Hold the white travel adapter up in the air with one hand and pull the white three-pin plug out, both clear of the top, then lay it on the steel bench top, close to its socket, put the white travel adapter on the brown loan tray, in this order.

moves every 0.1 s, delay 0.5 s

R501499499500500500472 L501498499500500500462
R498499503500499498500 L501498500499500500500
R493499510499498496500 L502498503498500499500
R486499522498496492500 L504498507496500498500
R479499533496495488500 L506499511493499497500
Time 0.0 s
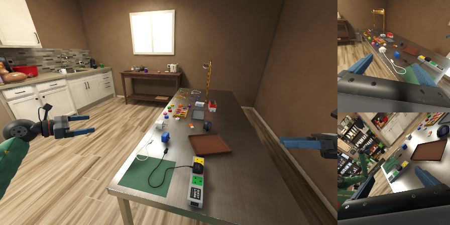C525 R595571342418534546557542571110e653655246 L411576385578519560560509420110e342651263

R475499541495493485500e509463557 L508498515491499497500
R473499544495492483500e502461564 L509497518489499496500
R472498546496492483500e495462566 L510497520488499495500
R473497545496493483500e490462564 L510497520488499495500
R473498544496493484500e483463563 L511497519488499495500
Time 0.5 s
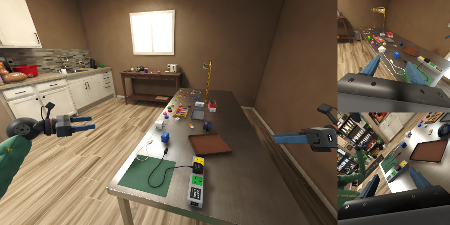C525 R591571348419542542557539572082e656650252 L412576387578520559560505420072e341650265

R473497544496493484500e479463561 L511496519488499495500
R472498545496492484500e484454555 L512497519488499495500
R472499546496492485500e490448547 L511497520487498495500
R472501546498493486500e494441540 L511496520487498495500
R472504544499494488500e492445535 L511496519488499495500
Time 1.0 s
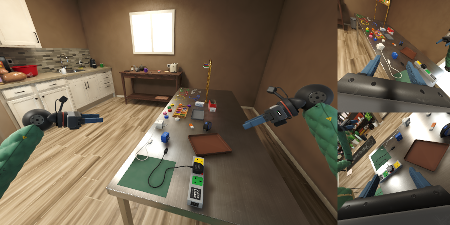C526 R577571371430567526557529577082e657631282 L417576397579526556561484422072e337641274

R471505545500493490500e487445535 L512496519488499495500
R470507545500493493500e478458535 L512497520488499495500
R470508544501494495500 L511496520488499496500
R468511543502495496500 L511497519488499496500
R467513543503494498500 L511496519488499495500
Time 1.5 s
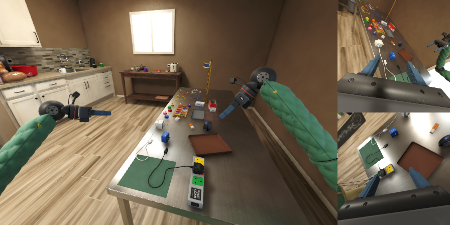C526 R563572395448584513552520583082e651606307 L423575408580531551560461430072e334631285

R466515542504494500500 L511496519488499495500
R465517542505495502500 L512495520488499495500
R465519541505495503500 L512496520488498495500
R465521539505495505500 L512496519488498495500
R463522540506495507500 L511496519488499495500
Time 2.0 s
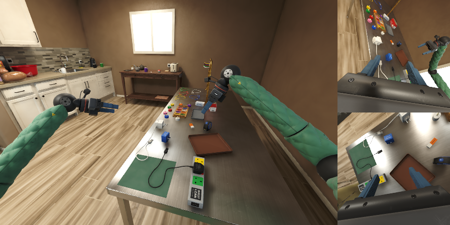C526 R547577418457590507544515588082e640587323 L429574418582535545557442442072e336624298

R464523539507496508500 L511496519488499495500
R464523538507496508500 L512496520488499495500
R465523537507495508500 L512496520488499496500
R464524538507495508500 L512496520488499495500
R464526536507496508500 L511495519488498495500
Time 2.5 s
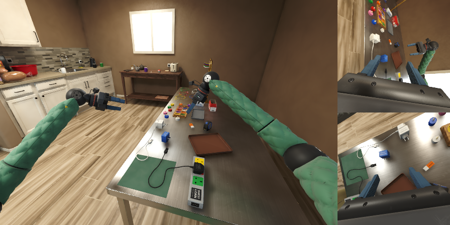C526 R530587439452587508535510593082e621587335 L435573429585537539552425458072e342621310

R465528531506496507500 L511495519488498495500e525500526
R467532525505497505500 L510495518489499496500
R469535518503498504500 L510497516490499496500
R473534511 L508496512492499497500
R482524505502500501500 L506497507495499498500
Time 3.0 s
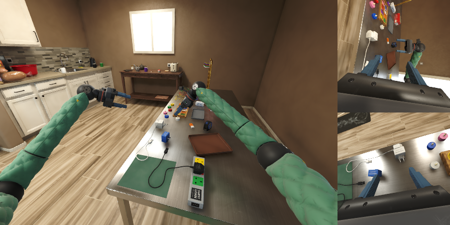C526 R512600460440579512525504597082e601591342 L440572440587537531545414477072e350618322

R489514501 L503496503
L502497500499500500500
L501498499
hold
hold
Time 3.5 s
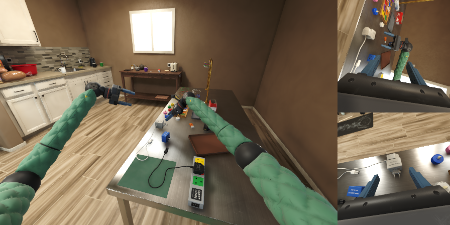C526 R497617470434574513521501598082e581594346 L445571448589536526539408494072e359617331

hold
hold
R501496497 L501496498
hold
hold
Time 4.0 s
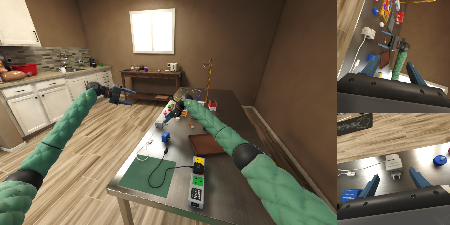C526 R495619471434574514521500598082e579596346 L445571449590536526539408495072e360616333

L501498498
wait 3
Re494484505
Re499477506
Re499475506
Re496477506
Re494477506
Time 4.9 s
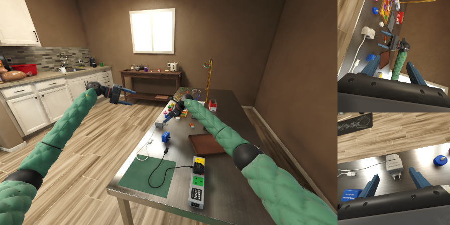C526 R495619471434574514521500598082e579596346 L445571449590536526539408495072e360616333

Re494477505
Re491480505
Re489482505
hold
hold
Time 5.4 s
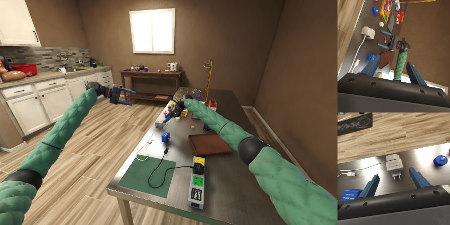C526 R494619470434574514521500598082e585587347 L445571449590536526539408495072e360616333

hold
R501503499500500503500
R498510500501501506500
R489522503501501507500
R478528505501500506500
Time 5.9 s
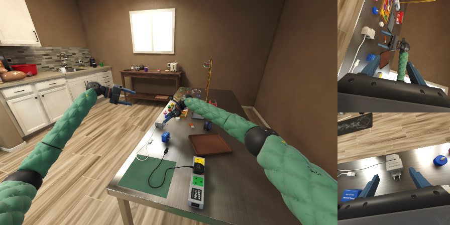C526 R495619471434574515521500598082e588577348 L445571449590536526539408495072e360616333

R475525504
R481517502
R490507500 L501497498
hold
hold
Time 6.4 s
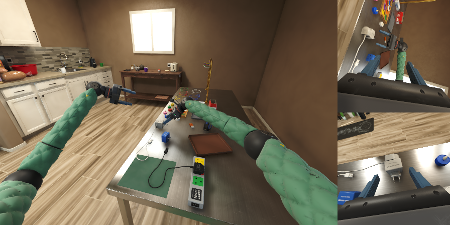C526 R493624472429569516522500598082e587582348 L445571449590536526539408495072e360616333

hold
R501498498500500501460 L501498499
R500498498500500501460
R501498498500500500460
R501497498501500500460
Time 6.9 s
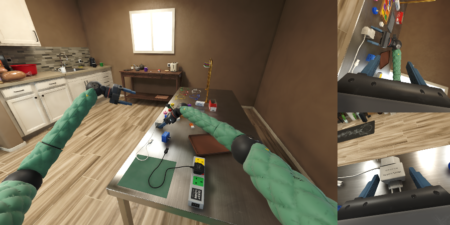C526 R485632473428567515521501598082e577587348 L445571449590536526539408495072e360616333

R501497498501500500490 L500498498
R501497498500501500490
R500497498500500500490
R501497498500500500500 L501498499
hold
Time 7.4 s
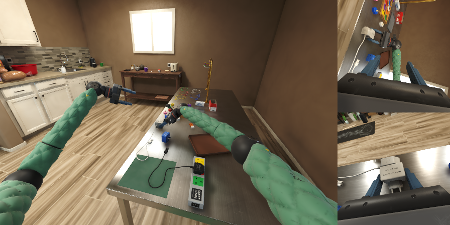C526 R485632473427567515521501598055e577587348 L445571449590536526539408495072e360616333

hold
hold
hold
hold
R501490498 L507504501500499500500
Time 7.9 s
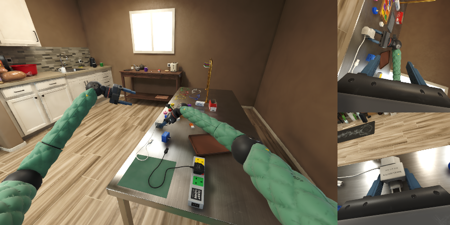C526 R485632473427567516521501598055e577587348 L445571449590536526539408495072e360616333

R502482497500500502500 L515512504
R504472493500500507500 L526524508500499500500
R505468489500500512500 L534533512500498500500
R507468486501500516500 L539538514499497500500
R507471484501500518500 L541539514
R508474484500500518500 L539538514499498501500e532520510
R507476485500499517500 L537536513500497501500
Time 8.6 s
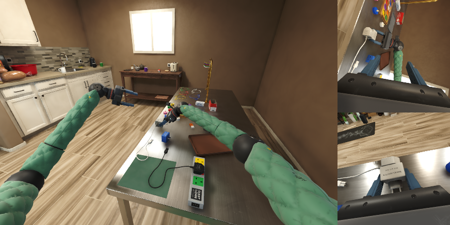C526 R485628473426566516522501598055e578586348 L449575450589536527539408496072e361617333

R506480488500499513500 L529528510
R504486491500500509500 L519518507500498500500
R502491495 L509507503
hold
L501498498500500500500
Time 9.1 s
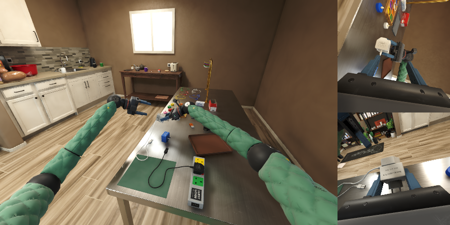C526 R488614466411543516521507598055e592594343 L468595458588537529539408498072e372626336

hold
L502498499
R501498499 L505500501
L510502502
L516505504
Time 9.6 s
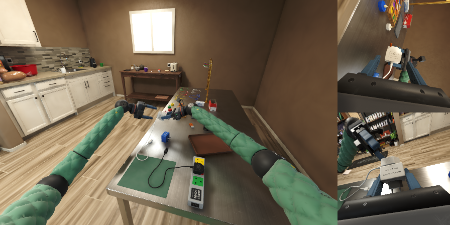C526 R489610464407533516520509598055e597599341 L475602461587537531539408499072e378630338

R501497498 L520507505499500500500
L518506505
L513502503
L508500501
hold
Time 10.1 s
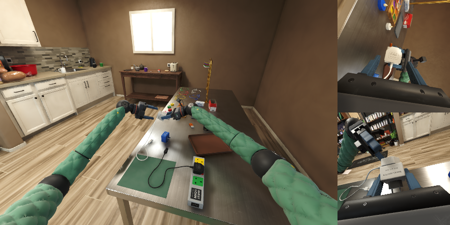C526 R489610464407533516520509598055e596599341 L478603462588537531539408499072e379630338

hold
hold
L500499499500500500460
L500499499500500500460
L501498498500500500460
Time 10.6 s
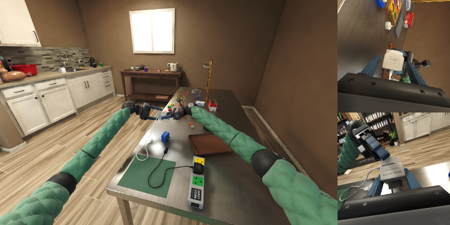C526 R489610464407533516520509598055e597599341 L484606464588537530539408500072e385631341

L501497498500500500460
L501497498500500500490
L501498499500500500490
L501498499500500500490
hold
hold
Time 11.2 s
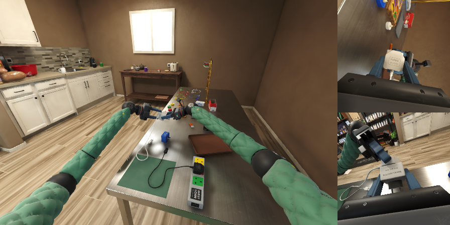C526 R489610464407533516520509598055e597599341 L484606464588537531539408501049e385631341

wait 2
R505500498 L496496499
R509502496 L491494501
R515505496 L486491502
R520506496 L481489504501499500500
R522506495 L479488504
R518503493 L486492502502501500500
R522503489501499498500 L493496500506504501500
R526502484501498497500 L500500497511506503500
R530501482500498496500 L505504495514508505500
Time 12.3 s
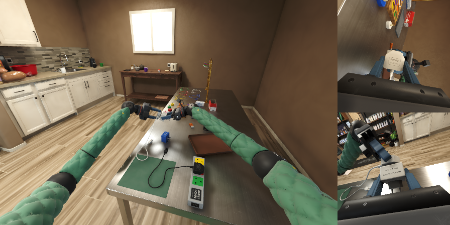C526 R490610463407532516520509598055e598600340 L483606464588538529539408501049e384630341

R528500482500498496500 L506505494516509505500
R520498487500498497500 L507506493516510505500
R509498492500499498500 L507507493515510505500e514506503
L507507494515510505500e514505504
L507507494515510505500e512504504
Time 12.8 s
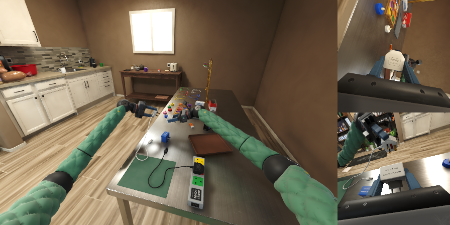C526 R502614459408535515519507598055e608602336 L476604465588537529540409491049e382629341

L507506493516510505500e510503504
L507505493516510505500e511503503
L507505493516509505500e511504503
R501498498 L507506493516509506500
L507507493516510506500
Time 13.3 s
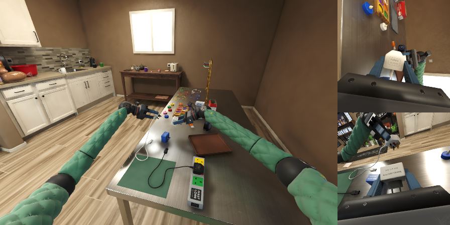C526 R510614454409540513517507598055e616602333 L479608463590537524544420460049e384632340

R501498499 L507506494516510505500
L507506494516510505500
L507506494516510505500
L507506494516510505500
L507507494516510505500
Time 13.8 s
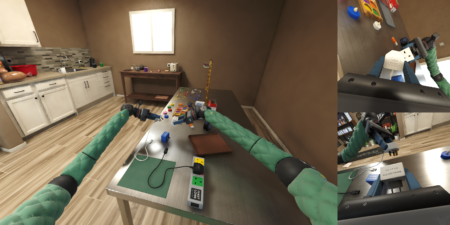C526 R510614454409540513517507598055e616602333 L482612460590540519541439432049e386633340

L507507493516510505500
L506507493516510506500
L506507494516509506500
L506508495515509505500
L505518496511507503500
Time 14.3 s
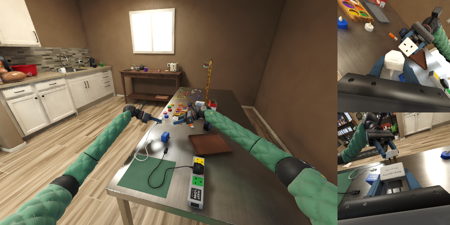C526 R510614454409540513517507598055e616602332 L486616457589543515531465412049e387634340

L503527497506504502500
L501525498503501501500
L501517498
hold
L501501498
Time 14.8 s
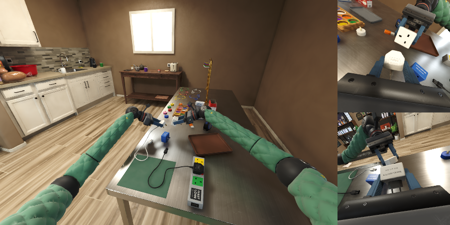C526 R510614454409540513517507598055e616602332 L489621455587547512517494402049e388635340

hold
hold
R507499494500499499500 L500499499500500500523
R514500488501498497500
R526502479501498494500e520494492
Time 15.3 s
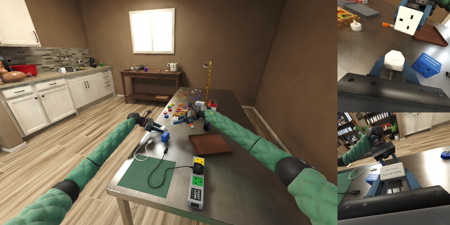C526 R510614454409540513517507598055e616602332 L489631454587548512514500401049e388638338

R535504472501497491500 L501497499
R542504467500496490500
R543505465500495490500 L500497499
R543505465500495489500 L492494498e505500503
R544506465501495489500 L483488497
R543507466501495489500 L472478495
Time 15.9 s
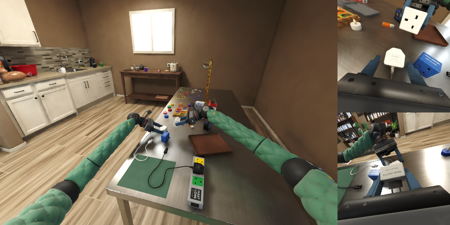C526 R515615449411543512516505599055e622600330 L489632454587548512514500401072e388638337

R540511468500496490500 L465469494
R527520478500497493500 L464465494
R513529489 L468467495
R504527496 L478476497
R502517499 L489487498
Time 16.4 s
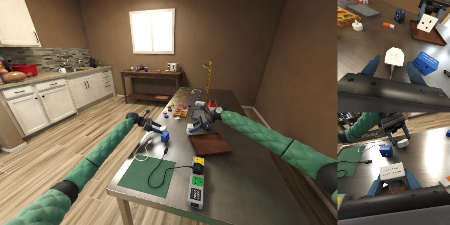C526 R536619433420559507509501600055e642595318 L486630454587548512514500401072e386638337

R501506499 L496493498
L499495498
hold
hold
R501500499500500500528
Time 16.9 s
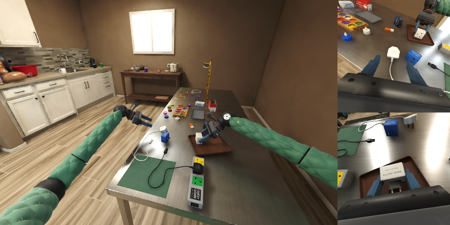C526 R547630424426567504505500600055e650596311 L470615452587548513514501401072e375632336

hold
hold
R500498499
hold
L500498498
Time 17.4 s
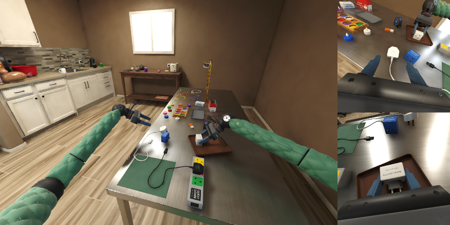C526 R547632424426567504505500600055e650597311 L468614452587548512514500401072e375631335

hold
L500498499
R502498499
R507493499 L501498499
R513486498
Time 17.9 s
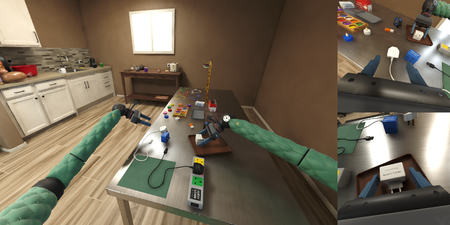C526 R547632424426567504505500600083e650597310 L469614452587548512514500401072e375631335

R522476498e505488500
R528467497
R530460498
R528460498
R522467498
R516477498
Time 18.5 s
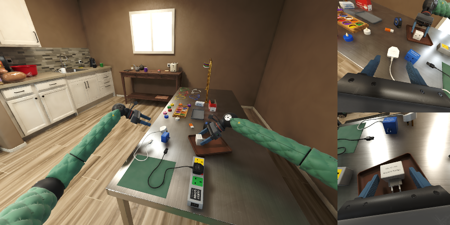C526 R550630424426567504505500600083e652596310 L469614452587548512514500401072e375631335

R507489499
hold
hold
R500498498
hold
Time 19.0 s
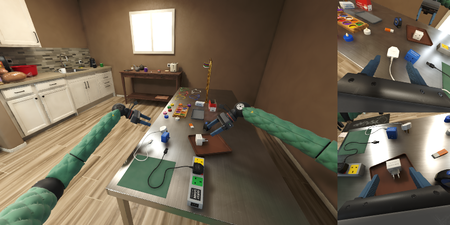C526 R563612423426567504505500600083e658587306 L468614452587548512514500401072e375631335

hold
hold
hold
hold
hold
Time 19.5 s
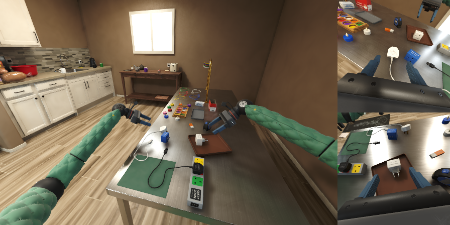C526 R565610423426567504505500600083e658586306 L469614452587548512514500401072e375631335

hold
hold
hold
hold
hold
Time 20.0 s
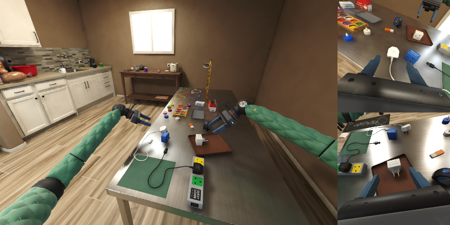C526 R565610423426567504505500600083e659586306 L469614452587548512514500401072e375631335

hold
hold
hold
hold
hold
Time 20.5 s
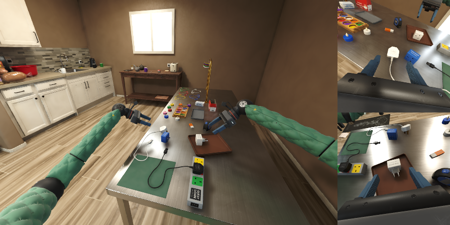C526 R565610423426567504505500600083e659586306 L469614452587548512514500401072e375631335

done
